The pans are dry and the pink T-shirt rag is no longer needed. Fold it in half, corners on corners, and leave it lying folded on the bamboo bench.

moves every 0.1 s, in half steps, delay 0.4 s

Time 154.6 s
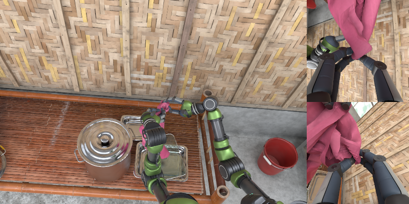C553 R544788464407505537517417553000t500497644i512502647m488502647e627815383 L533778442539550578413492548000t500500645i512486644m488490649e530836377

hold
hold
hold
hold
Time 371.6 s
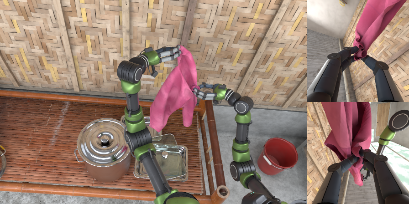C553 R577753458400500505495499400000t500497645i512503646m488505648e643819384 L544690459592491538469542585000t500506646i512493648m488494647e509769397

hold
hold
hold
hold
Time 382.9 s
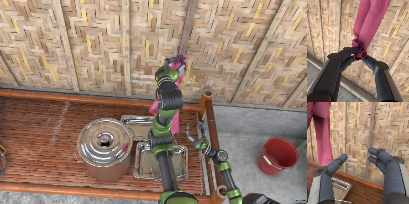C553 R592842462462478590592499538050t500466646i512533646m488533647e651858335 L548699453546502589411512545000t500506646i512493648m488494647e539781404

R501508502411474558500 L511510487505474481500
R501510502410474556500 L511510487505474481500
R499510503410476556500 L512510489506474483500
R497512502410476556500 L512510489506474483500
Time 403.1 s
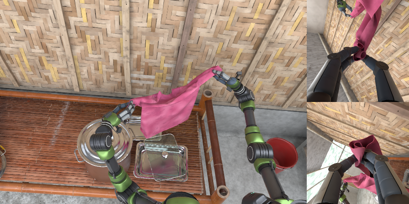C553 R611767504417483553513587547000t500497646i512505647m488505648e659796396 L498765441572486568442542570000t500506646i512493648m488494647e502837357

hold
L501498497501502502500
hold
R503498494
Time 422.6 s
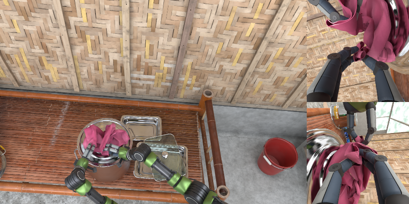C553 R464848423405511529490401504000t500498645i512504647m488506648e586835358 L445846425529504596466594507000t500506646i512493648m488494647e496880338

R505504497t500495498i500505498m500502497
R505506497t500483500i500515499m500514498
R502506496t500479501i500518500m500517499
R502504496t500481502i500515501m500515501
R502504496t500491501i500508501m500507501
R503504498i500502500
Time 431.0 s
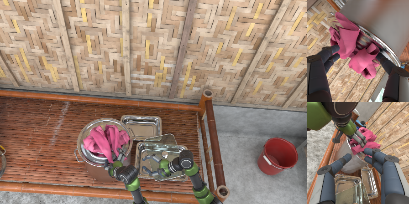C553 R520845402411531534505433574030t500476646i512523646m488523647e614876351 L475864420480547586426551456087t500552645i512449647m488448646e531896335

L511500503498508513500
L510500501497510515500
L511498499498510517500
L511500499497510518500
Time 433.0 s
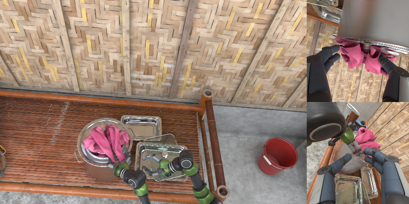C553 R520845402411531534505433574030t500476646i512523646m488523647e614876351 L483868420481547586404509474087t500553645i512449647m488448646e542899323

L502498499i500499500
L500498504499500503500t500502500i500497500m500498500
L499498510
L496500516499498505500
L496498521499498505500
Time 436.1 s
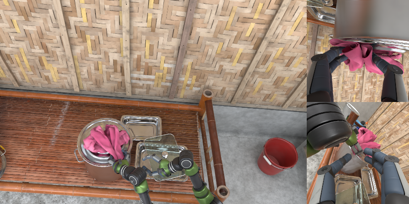C553 R520845402411531534505433574030t500476646i512523646m488523647e614876351 L481868425478547586403502475044t500531645i512469647m488471646e541899325

Lt500495500i500505500m500505500
Lt500495500i500505500m500505500
Lt500495500i500505500m500505500
Lt500495500i500505500m500505500
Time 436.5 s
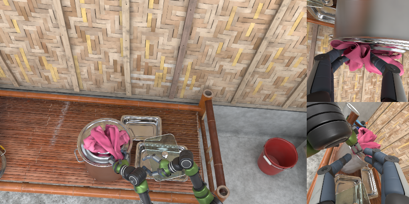C553 R520845402411531534505433574030t500476646i512523646m488523647e614876351 L481868425478547586403502475032t500525646i512475647m488477646e541899325

Lt500495500i500505500m500505500
Lt500495500i500505500m500505500
Lt500495500i500505500m500505500
Lt500495500i500505500m500505500
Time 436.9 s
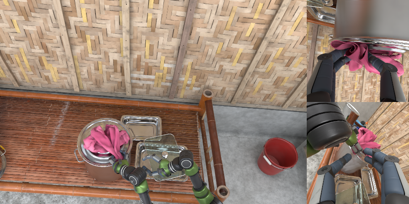C553 R520845402411531534505433574030t500476646i512523646m488523647e614876351 L481868425478547586403502475022t500520646i512480647m488482646e541899325

Lt500495500i500505500m500505500
Lt500495500i500505500m500505500
Lt500494500i500506500m500505500
Lt500494500i500506500m500506500
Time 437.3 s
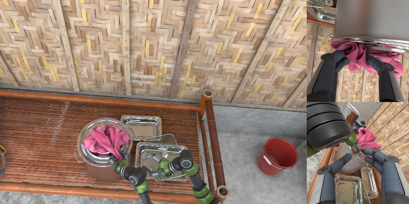C553 R520845402411531534505433574030t500476646i512523646m488523647e614876351 L481868425478547586403502475010t500514646i512485647m488488647e541899325

Lt500495499i500507499m500507499
Lt500497499i500508499m500508499
Lt500497498i500509498m500504498
Lt500494498i500506498m500505498
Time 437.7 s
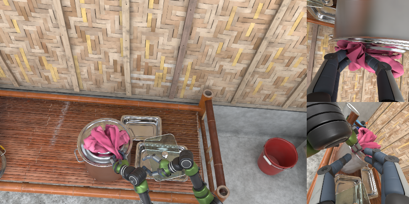C553 R520845402411531534505433574030t500476646i512523646m488523647e614876351 L481868425478547586403502475003t500511647i512490648m488491648e541899325

Lt500482492i500511494m500513494
Lt500472485i500519489m500521489
Lt500466479i500525486m500527485
hold
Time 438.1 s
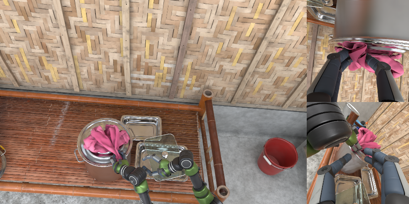C553 R520845402411531534505433574030t500476646i512523646m488523647e614876351 L481868425478547586403502475003t500513648i512493648m488492648e541899325

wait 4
L501496497
hold
hold
L502496499
hold
L502496499
L501496497
hold
L501496497
hold
L501496497
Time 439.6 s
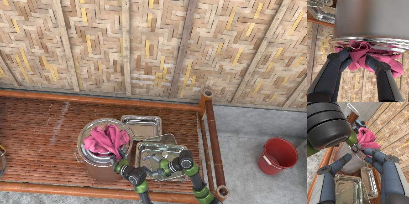C553 R520845402411531534505433574030t500476646i512523646m488523647e614876351 L481868425478547586403502475001t500511647i512493647m488493648e541899326

hold
L499494498
hold
hold
L502496499
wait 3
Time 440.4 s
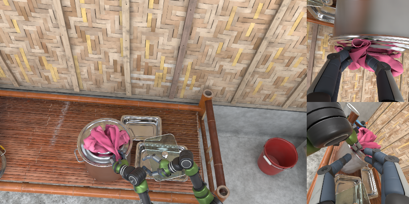C553 R520845402411531534505433574030t500476646i512523646m488523647e614876351 L481867425479547586403502475001t500511647i512493647m488493648e540899326

hold
L501496497
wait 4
R512498500502498503500 L502472492499500503500
R522498502502498508500 L504444486
R528498505503496510500 L504420486499502503500
R527498507503496510500 L502412492498502501500
R523496512504496511500 L497408499496500500500
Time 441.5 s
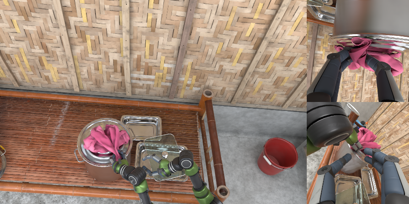C553 R521845402411530534505432574030t500476646i512523646m488523647e615876351 L481866425478547586403502475001t500511647i512493647m488493648e540899327

R520494514504496511500 L494408506495500499500
R518492515505496513500 L492408509
R516490516504498511500 L490410510497500499500
R513490515504498511500 L489410513498500501500
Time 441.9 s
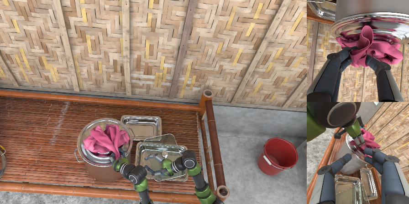C553 R525845403409525533507432573030t500476646i512523646m488523647e619878351 L481854423479547585403500475001t500511647i512493647m488493648e534896337

R513490515504496511500 L487410514
R512490516504496511500 L485410518498500501500
R511490515503496510500 L486412520497500499500
R508492514503496510500 L485412522
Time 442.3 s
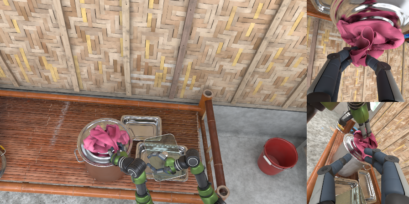C553 R527843406407517531511430571030t500476646i512523646m488523647e622880352 L479837426479550584403500475001t500511647i512493647m488493648e525887353

R508492514502496508500 L485412522
R507492512503494510500 L484412525501500502500
R507490512502494508500 L484416525502500503500
R504492511502496508500 L486424524503500505500
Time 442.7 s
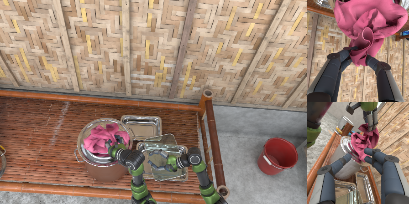C553 R529842409405511529514430570030t500476646i512523646m488523647e624880353 L476822429479551583403500475001t500511647i512493647m488493648e517876366

R503492510501498506500 L490434522503500505500
L494456513
L499476505
R502498499501500502500
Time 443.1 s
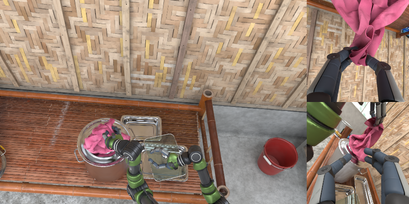C553 R530841411404506526515430570030t500476646i512523646m488523647e625879354 L473809433479551584403499476001t500511647i512493647m488493648e511864376

hold
hold
hold
hold
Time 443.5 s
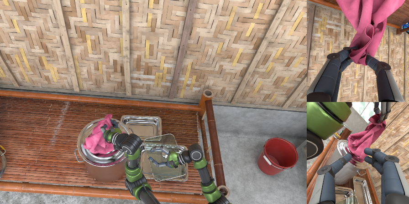C553 R530840413403504526516430569030t500476646i512523646m488523647e625879355 L472802436478550584403498476001t500511647i512493647m488493648e510859379

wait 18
L498468504504496502500
L495436512506492503500
L493410516509490504500
L495400515510488506500
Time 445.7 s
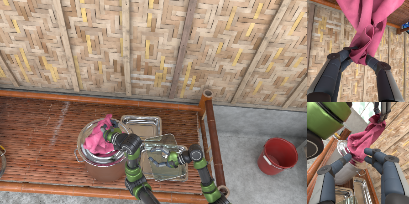C553 R530840413403503526516430569030t500476646i512523646m488523647e625879355 L472802436478549584403498476001t500511647i512493647m488493648e510859379

L495398512510488506500
L496396509509488504500
L497396506511490503500
L496394505511492503500
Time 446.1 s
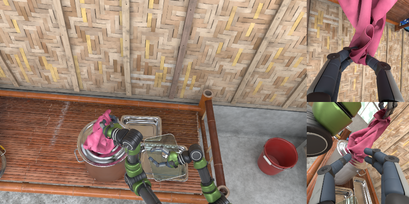C553 R530840413403503526516430569030t500476646i512523646m488523647e625879355 L470790439472545585404497471001t500511647i512493647m488493648e509850385

L497394502511492503500
L498394501510492501500
L502396499510492501500
L503396498510492501500
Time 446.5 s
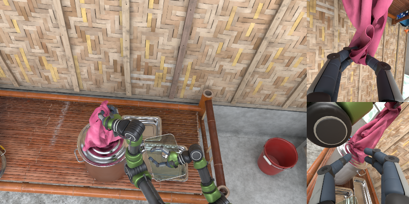C553 R530840413403503526516430569030t500476646i512523646m488523647e625879355 L469770441466539585407497464001t500511647i512493647m488493648e508836391

L503394498510492501500
L502396496510490501500
L502406496511490503500
L504420495512492505500
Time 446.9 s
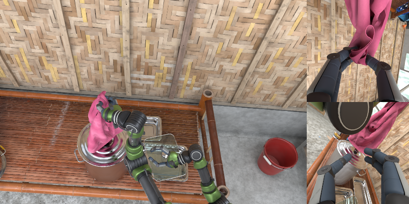C553 R530840413403503526516430569030t500476646i512523646m488523647e625879355 L468752441462535586408499460001t500511647i512493647m488493648e508820395

L503446498
hold
hold
hold
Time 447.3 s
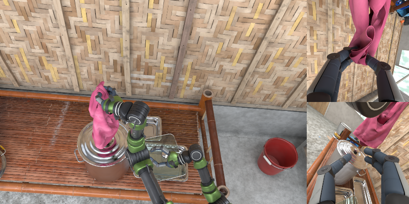C553 R530840413403503526516430569030t500476646i512523646m488523647e625879355 L468737441457529586411500455001t500511647i512493647m488493648e510807397

L502498496501498502500
hold
hold
hold
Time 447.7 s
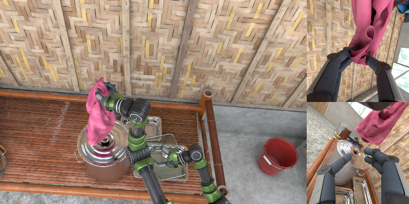C553 R530840413403503526516430569030t500476646i512523646m488523647e625879355 L468735441457528586411500455001t500511647i512493647m488493648e510805397

hold
hold
hold
hold
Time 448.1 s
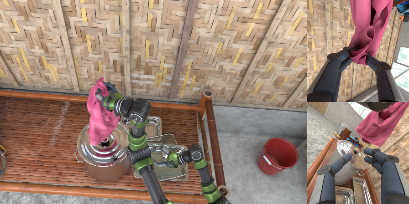C553 R530840413403503526516430569030t500476646i512523646m488523647e625879355 L468735441456527585411500454001t500511647i512493647m488493648e511805398

hold
hold
hold
hold
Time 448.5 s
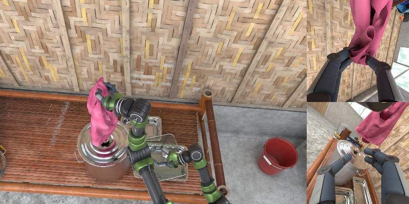C553 R530840413403503526516430569030t500476646i512523646m488523647e625879355 L468735441456527585411500454001t500511647i512493647m488493648e511805398

hold
hold
hold
hold
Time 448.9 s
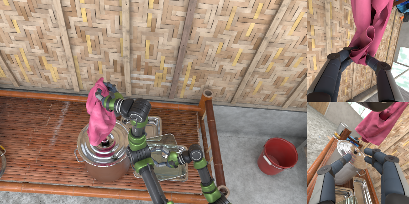C553 R530840413403503526516430569030t500476646i512523646m488523647e625879355 L468735441456527585411500454001t500511647i512493647m488493648e511805398

hold
hold
hold
hold
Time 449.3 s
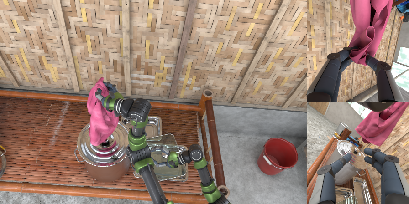C553 R530840413403503526516430569030t500476646i512523646m488523647e625879355 L468735441456527585411500454001t500511647i512493647m488493648e511805398

hold
hold
hold
hold
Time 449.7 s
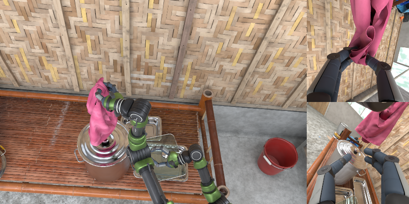C553 R530840413403503526516430569030t500476646i512523646m488523647e625879355 L468735441456527585411500454001t500511647i512493647m488493648e511805398

hold
hold
hold
hold
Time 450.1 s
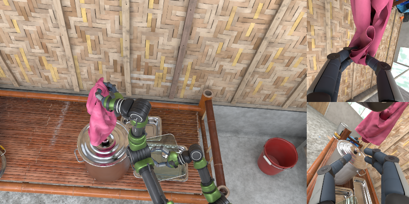C553 R530840413403503526516430569030t500476646i512523646m488523647e625879355 L468735441456527585411500454001t500511647i512493647m488493648e511805398

hold
R508490498496498500500t500497500i500502500m500502500 L509498495503512501500
R515480498492498502500t500489500i500511500m500511500 L513498495505524501500
R520468498488498502500t500481500i500519500m500519500 L517498493505534501500
R522464499486498503500t500476500i500525500m500524500 L517500493505538501500
